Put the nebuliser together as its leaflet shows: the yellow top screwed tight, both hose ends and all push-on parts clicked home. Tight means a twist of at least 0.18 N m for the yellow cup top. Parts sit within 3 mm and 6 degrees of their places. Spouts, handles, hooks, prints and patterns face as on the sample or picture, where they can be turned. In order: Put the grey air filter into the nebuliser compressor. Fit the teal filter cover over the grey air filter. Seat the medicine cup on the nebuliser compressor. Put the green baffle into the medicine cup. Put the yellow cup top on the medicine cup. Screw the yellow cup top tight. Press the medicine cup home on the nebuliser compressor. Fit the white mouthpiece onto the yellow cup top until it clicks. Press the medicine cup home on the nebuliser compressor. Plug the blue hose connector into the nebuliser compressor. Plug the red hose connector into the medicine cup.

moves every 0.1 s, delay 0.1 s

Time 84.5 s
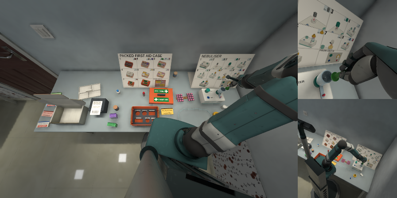C567 R647652342506600505573492567000t516538624i524553625m506554625e582537276

R497510504500499500500t501509497i499497499m500495497
hold
hold
R500500500
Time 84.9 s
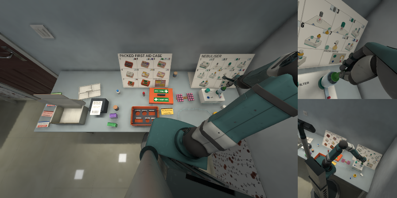C567 R646656344506600505572492569000t516539624i524553625m507554625e583539279

R500501500
R500503500
R500504500
R500505500
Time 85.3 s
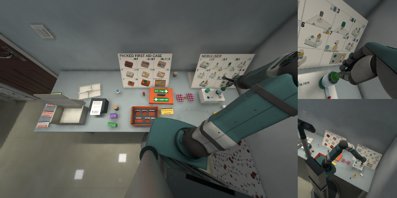C567 R646657344506600505572492568000t516539624i524554625m507554625e584539280

R500505500
R500505500
R500505500
R500505500
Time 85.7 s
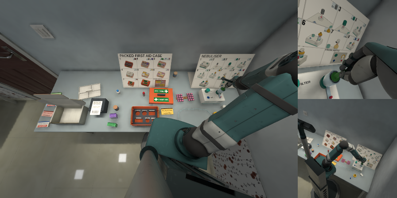C567 R646659344506600505572492568000t516539624i524554625m507554625e585540281

R500505500
R500506500
R500506500
R500505500
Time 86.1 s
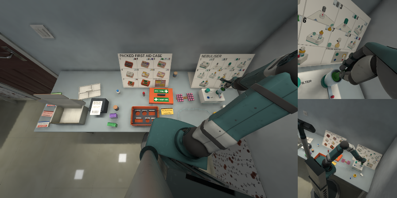C567 R646662344506600505572492568000t516539624i524554625m507554625e586541282

R500505500
R500505500
R500505500
R500505500
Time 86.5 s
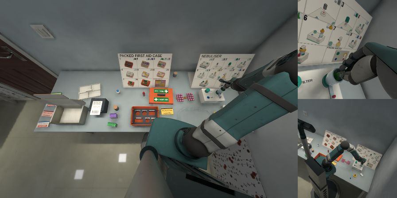C567 R646664344506600505572492568000t516539624i524554625m507554625e587542283

R500505500
R500505500
R500505500
R500505500
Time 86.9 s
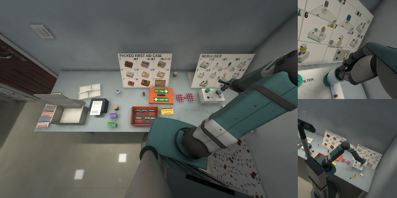C567 R646666344506600505572492568000t516539624i524554625m507554625e588543284

R500505500
hold
R500501500
hold
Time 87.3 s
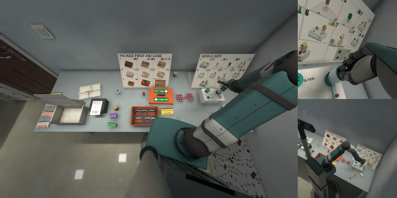C567 R646668344506600505572492568000t516539624i524554625m507554625e589544285

hold
Rt500504498i499498499m500498499
Rt500499500i500499500m500499500
Rt500498500i500502500m500502500
Rt500496500i500504500m500504500
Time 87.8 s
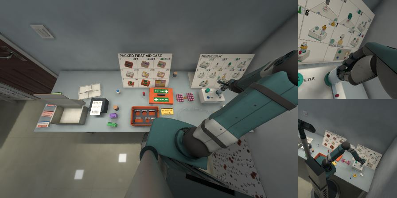C567 R646668344506600505572492568001t516538624i524554625m507554625e589544285

Rt500493500i500509500m500508500
Rt499493500i500509500m500509500
Rt499493501i500505500m500505500
Rt499495501
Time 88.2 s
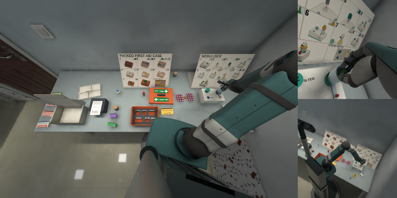C567 R646668344506600505572492568014t516532623i524562625m507562625e589544285

R500496500t500500501
R499490500
R497484497t500502500
R493480493
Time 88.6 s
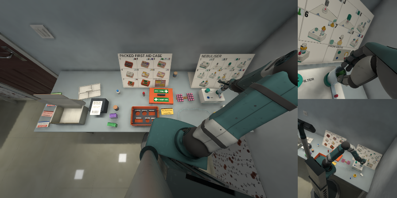C567 R646666344506600506572492568019t515529625i524564625m507564625e588543284

R490481490
R490487490
R493494493
R497498497
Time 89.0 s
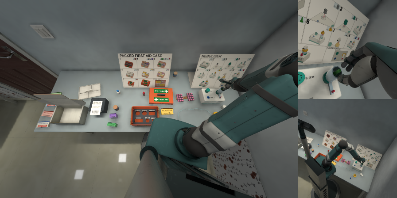C567 R643658340506600506572492568019t515530625i524564625m507564625e583538279

hold
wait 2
Rt499496501i499506502m499496498
Rt499483502i497520503m498485486
Rt500469501i497532501m499479467
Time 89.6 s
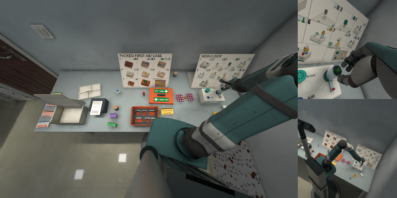C567 R642658339506600505572492568022t515528625i524568627m506561623e582537278

Rt500465498i494533497m500488461
Rt501474496i494521495m501495471
Ri495509497
Rm501499494
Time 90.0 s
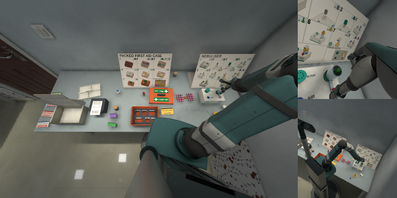C567 R642658339506600505572492568066t515491624i517601625m506543581e582537278

Rm500500495
Rm500501496
R500500499t500508501i500495501
R500500493500501500500t500517501i500488501
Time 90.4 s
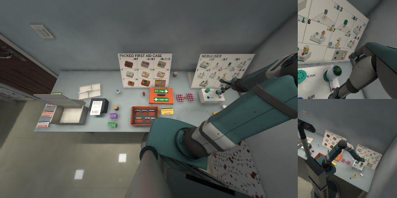C567 R642658339506600505572492568071t515488623i515605624m506543575e582537278

R500500485500503500500t500516501i500486501
R499500473500505501500t500513500i500488500
R499500464499506501500t500514500i500488500
R500500457498508502500t500514500i500488500
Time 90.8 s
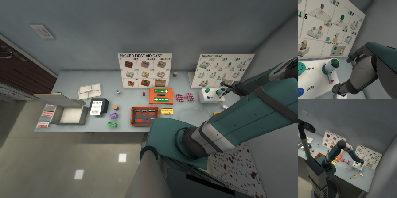C567 R641658331506600505576493564043t516507624i516588625m506544574e581536275

R500500453498509503500t500506500i500488500
R500504452498510503500t500503500i500495500
R500511453498510503500t500502500i500496500
R501524461498508503500
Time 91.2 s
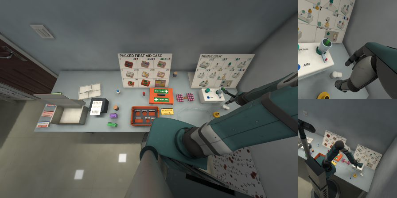C567 R641659311502600502584497553028t515517624i516576625m506544574e578533267

R502535472498506502500t499500500
R502540484t500504499i500494499m500500499
R501538493t500501500i500498500m501500500
R500530497t500505499i500495499m500500499
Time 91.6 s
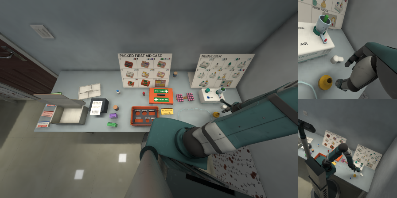C567 R641674301500600500588500547023t515520624i516571625m506544574e588537269

R500521499t500500501i500503500m500500501
R500511500
hold
hold
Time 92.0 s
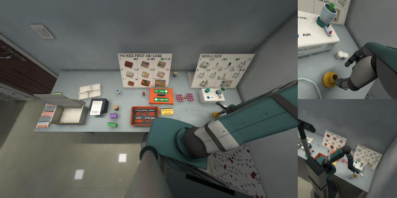C567 R641682301500600500588500547023t515520625i516573625m506544574e597544273

hold
R500508499i499500500
R500518499500501500500
R500524499
R500526499
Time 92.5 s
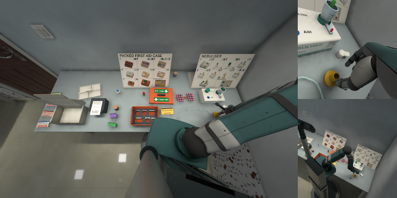C567 R641685301500600500588500547024t515520625i515574625m506544575e600547275

R500522500
R500516500
R500508500
hold
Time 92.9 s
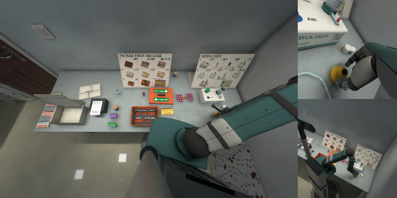C567 R641695301500600500588500547024t515520625i515574625m506544575e607555279

hold
Rt500507499i500496500
hold
Rt500506500i500496501
R499500500t500503500i500496500
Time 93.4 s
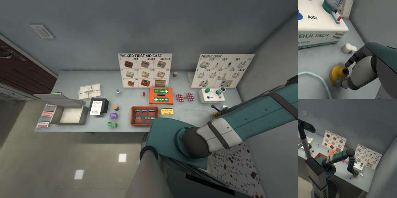C567 R641695301500600500588500547018t515525624i515571625m506544575e608555279

Rt500503500i500495500
Rt500504500i500494500
Rt500504500i500495500
R500498500t500504500i501494500
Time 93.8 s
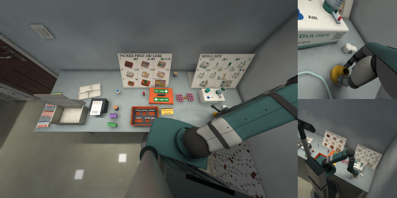C567 R641695301500600500588500547011t515529624i515566626m506544575e608555279

R500491500t499500500i500498500
R500481500t500505498i501494498m500500499
R500468500t501510497i502490497m500500497
R500458500t502513496i502487496
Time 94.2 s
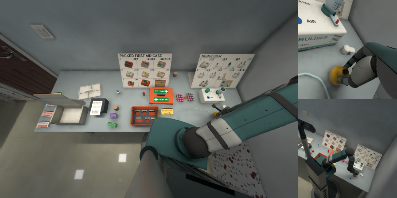C567 R641691301500600500588500547008t515530624i515563626m506544574e605552277

R500451500m500500497
R499448500t501513496m500500497
R500448503500499500500m500500497
R501450509500498500500m500500497
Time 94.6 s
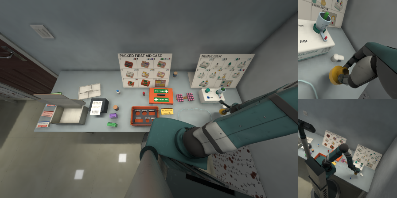C567 R641671301500600500588500547007t516531624i516562625m506544570e588537268

R504456522500495501500
R505466535500493501500t501512497m500500497
R507480546500491500500
R507491551500490500500m500500497
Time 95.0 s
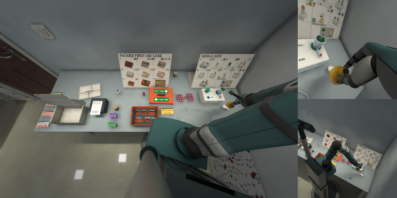C567 R642652309500600500585500552007t516531624i516562625m507544567e573530263

R507497554500491500500
R506500554500491500500m500501498
R505504550501492500500
R504507544501494500500
